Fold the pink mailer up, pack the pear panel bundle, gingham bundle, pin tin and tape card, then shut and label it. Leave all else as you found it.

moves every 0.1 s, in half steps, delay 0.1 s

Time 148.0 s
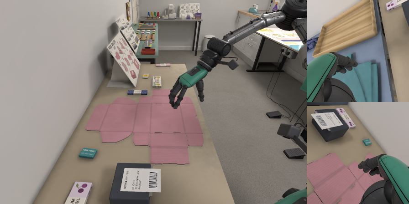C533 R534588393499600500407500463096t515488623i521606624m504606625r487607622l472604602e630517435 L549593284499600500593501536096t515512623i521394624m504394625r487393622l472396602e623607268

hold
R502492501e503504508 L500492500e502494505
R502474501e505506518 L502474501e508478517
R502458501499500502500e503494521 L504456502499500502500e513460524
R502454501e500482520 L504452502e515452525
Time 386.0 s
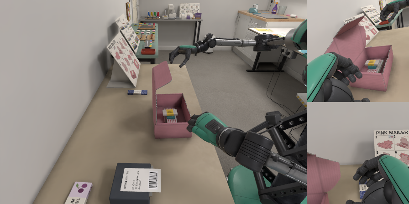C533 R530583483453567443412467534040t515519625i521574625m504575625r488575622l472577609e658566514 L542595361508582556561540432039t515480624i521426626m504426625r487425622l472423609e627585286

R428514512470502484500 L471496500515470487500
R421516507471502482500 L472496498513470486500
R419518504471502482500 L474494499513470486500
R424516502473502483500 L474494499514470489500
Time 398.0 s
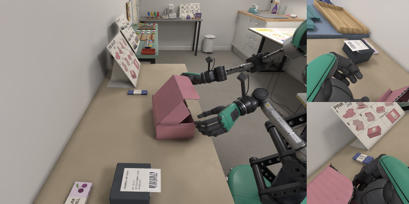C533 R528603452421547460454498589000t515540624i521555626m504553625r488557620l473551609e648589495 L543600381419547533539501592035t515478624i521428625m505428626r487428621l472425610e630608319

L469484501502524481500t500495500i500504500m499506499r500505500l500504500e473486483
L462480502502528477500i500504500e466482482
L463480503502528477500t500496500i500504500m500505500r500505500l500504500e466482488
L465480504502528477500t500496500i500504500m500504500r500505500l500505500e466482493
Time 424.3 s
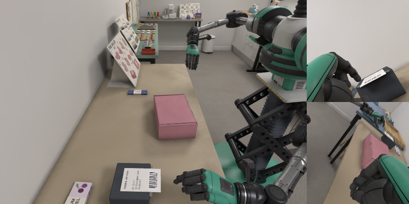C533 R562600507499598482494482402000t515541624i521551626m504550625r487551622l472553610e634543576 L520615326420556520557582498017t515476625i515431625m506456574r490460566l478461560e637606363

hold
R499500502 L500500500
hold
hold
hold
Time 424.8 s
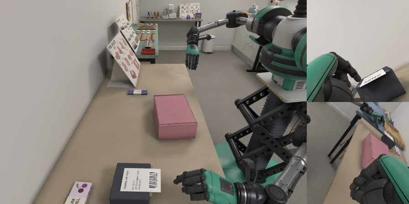C533 R562600508499598482494482402000t515541624i521551626m504550625r487551622l472553610e634543576 L520615326420556520557582498017t515476625i515431625m506456574r490460566l478461560e637606363

Ri500497499 L475506506
L452510513
L445508514
L453504511
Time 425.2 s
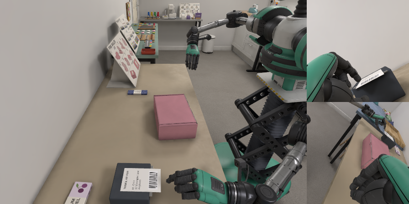C533 R562600508499598482494482402000t515541624i521551626m504550625r487551622l472553610e634543576 L514617327420556520557582498017t515476625i515431625m506456574r490460566l478461560e633606364

L456500508
L461498508
L477498507
hold
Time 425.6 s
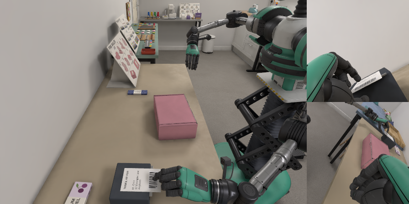C533 R562600508499598482494482402000t515541624i521551626m504550625r487551622l472553610e634543576 L505617330420556520557582498017t515476625i515431625m506456574r490460566l478461560e624603364

hold
hold
Lt500494500i500504500
hold
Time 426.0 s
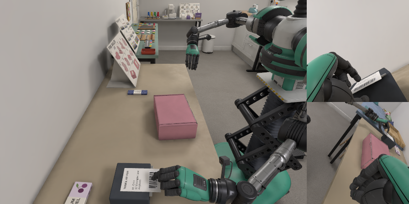C533 R562600508499598482494482402000t515541624i521551626m504550625r487551622l472553610e634543576 L504617330420556520557582498017t515476625i515431625m506456574r490460566l478461560e624603364

Li500504500
Lt500495500i500504500
Lt500496500i500504500
Lt500495500i500504500
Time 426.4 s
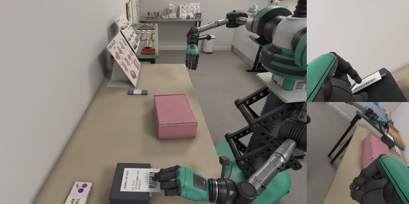C533 R562600508499598482494482402000t515541624i521551626m504550625r487551622l472553610e634543576 L504617330420556520557582498007t515469625i516436625m506456574r490460566l478461560e624603364

Lt500495500i500504500
Lt499495500i500504500
Lt499495500i500505500
Lt500495500i501505500
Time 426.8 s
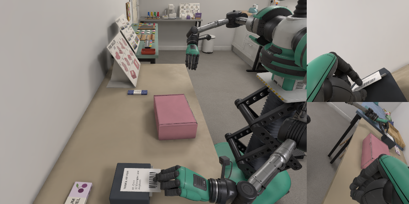C533 R562600508499598482494482402000t515541624i521551626m504550625r487551622l472553610e634543576 L504617330420556520557582498000t515463625i516441625m506456574r490460566l478461560e624603364

Lt500495500i500505500
Lt500498500i500502500
Lt501493497i501506497m500500499r500500499l501500499
L498500499t501488495i502511495m500500497r500500497l501500497
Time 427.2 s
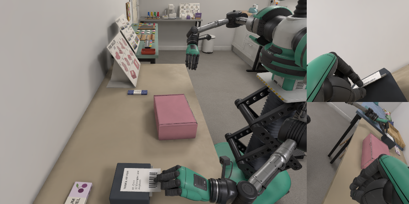C533 R562600508499598482494482402000t515541624i521551626m504550625r487551622l472553610e634543576 L505617330420556520557582498000t515460625i516443626m506456574r490460566l478461560e624603364

Lt502485494i503514494
Lt501488495m500500497r500500497l501500497
Lt501489496i502514495m500500497r500500497l501500497
Lm500500497r500500497
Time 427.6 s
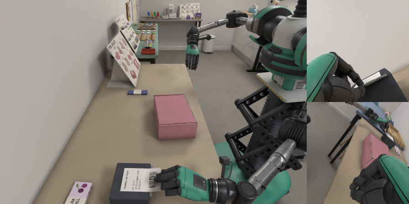C533 R562600508499598482494482402000t515541624i521551626m504550625r487551622l472553610e634543576 L504617330420556520557582498000t515457623i517444625m506456571r490460563l479461557e624603364

Lm500500497r500500497l500500498
Lm500500497r500500497l500500498
Lm500500497l500500498
Lm500500497r500499498l500499498
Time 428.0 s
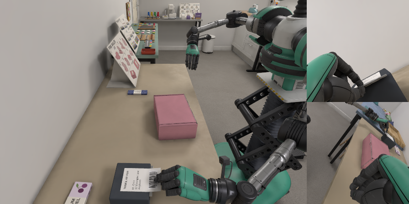C533 R562600508499598482494482402000t515541624i521551626m504550625r487551622l472553610e634543576 L504616330419556520557582498000t515457623i516445625m506456567r491460559l479461554e624603364

hold
Lm500500497r499499498l500499499
hold
hold
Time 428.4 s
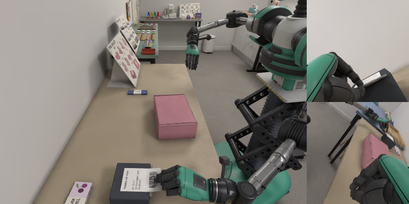C533 R562600508499598482494482402000t515541624i521551626m504550625r487551622l472553610e634543576 L504616330419556520557582498000t515457623i516445625m506456564r490459557l479460552e624603364

Lm500499499r500498499l500499499
hold
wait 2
L500496500
L500486500
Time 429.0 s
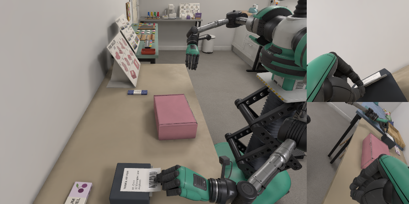C533 R562600508499598482494482402000t515541624i521551626m504550625r487551622l472553610e634543576 L504616330419556520557582498000t515457623i516445625m506455562r490457556l478459551e624603364

L500472500
L502458501e517498484
L504448500
L504444500
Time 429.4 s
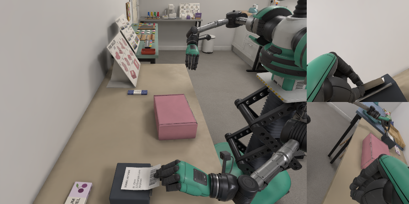C533 R562600508499598482494482402000t515541624i521551626m504550625r487551622l472553610e634543576 L504610330420556520557582498000t515456623i516446625m506455562r490457556l478459551e625603362

L500438500
L498430499
L500424500
L502420501
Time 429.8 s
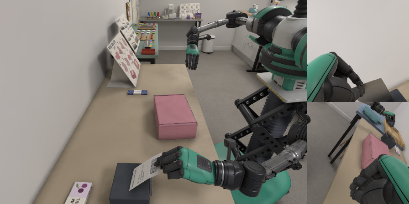C533 R562600508499598482494482402000t515541624i521551626m504550625r487551622l472553610e634543576 L504596330420556520557582498000t515456623i516446625m506455562r490457556l478459551e628601358

L502436501
L500468500
hold
hold
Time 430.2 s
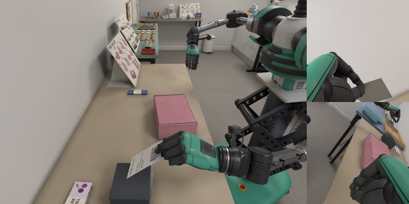C533 R562600508499598482494482402000t515541624i521551626m504550625r487551622l472553610e634543576 L504586329420556520557582498000t515456623i516446625m506455562r490457556l478459551e629598353

hold
L502500501 B500496504
B499487516
B497475531
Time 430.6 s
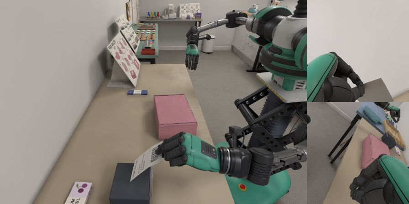C533 R562600507499598483495483402000t515541624i521551626m504550625r487551622l472553610e634543576 L506586329419556519557582499000t515456623i516446625m506455562r490457556l478459551e629598354

B496464545
B496456553
B496454556
B496457553
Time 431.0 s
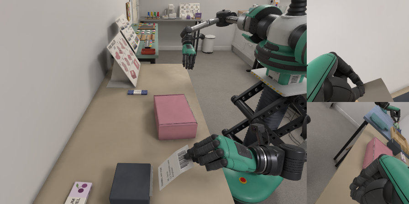C533 R556600510501598482509482402000t515541624i521551626m504550625r487551622l472553610e620543586 L526586325417556508556582507000t515456623i516446625m506455562r490457556l478459551e643598365

B497464545
B498475532
B499488515
R501498494
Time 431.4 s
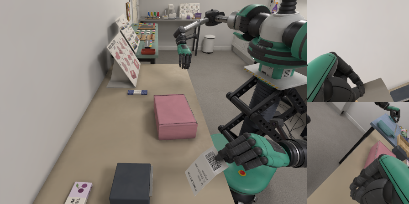C533 R551600511504598482520482404000t515541624i521551626m504550625r487551622l472553610e604543594 L542586324417556498555582513000t515456623i516446625m506455562r490457556l478459551e655599378

hold
hold
hold
hold
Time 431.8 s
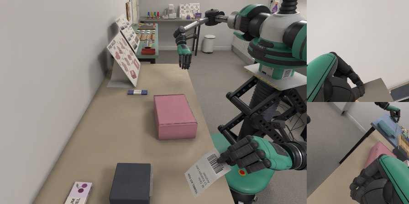C533 R551600510503598483520483404000t515541624i521551626m504550625r487551622l472553610e603543595 L542586323417556498555582513000t515456623i516446625m506455562r490457556l478459551e656599379

hold
hold
R477496465500508500500 L493500543500502500500
R452492433502518501500 L485500588502504501500
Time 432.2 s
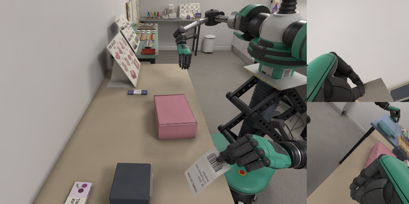C533 R551600510503598483519482403000t515541624i521551626m504550625r487551622l472553610e603543595 L542586324417556498555582513000t515456623i516446625m506455562r490457556l478459551e656599379

R441492419503520499500 L480502608502504501500
R441490419502522501500 L480502608502504501500
R442490417502522501500 L481502606502504501500
R444488418502522501500e443490442 L484500605501504503500
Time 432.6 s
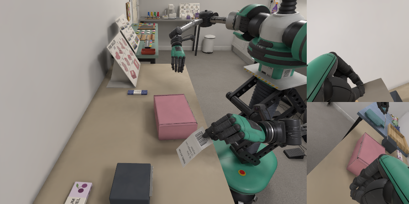C533 R538598493501599484504484401000t515541624i521551626m504550625r487551622l472553610e591544586 L538586347417556501555582513000t515456623i516446625m506455562r490457556l478459551e661603385

R444490418501522503500e447486440 L484500605501506503500
R441490419501522503500e449486434 L484500605
R441492419502522501500e452488429 L481502606500504500500
R441490419502522501500e457488427 L481502606502506501500
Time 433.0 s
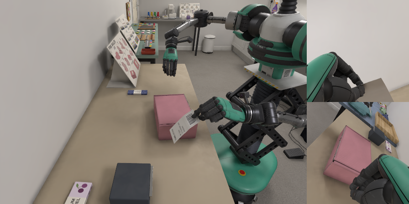C533 R525596475499599485489485402000t515541624i521551626m504550625r487551622l472553610e579542573 L535586370416554503554583511000t515456623i516446625m506455562r490457556l478459551e662608395

R441490419501522503500e461488422 L482502604e489518557
R445490423501520503500e468488423 L482500604500504500500t502490497i502513495e496512540
R468492452501512503500 L484498605500504500500e500506529
R489496481 L484500605502506501500e498506528
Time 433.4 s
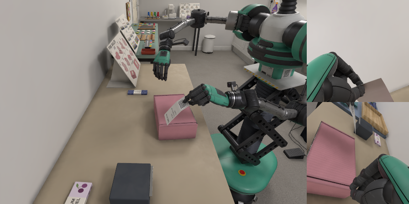C533 R514594459498599486475486404000t515541624i521551626m504550625r487551622l472553610e570539556 L531586392416554506554583510000t515457624i516446625m506455562r490457556l478459551e660612407

L483500607e494506532
L483502607502504501500e490506535
R499500502 L481500606502506501500e488504539
L483500598e486502544
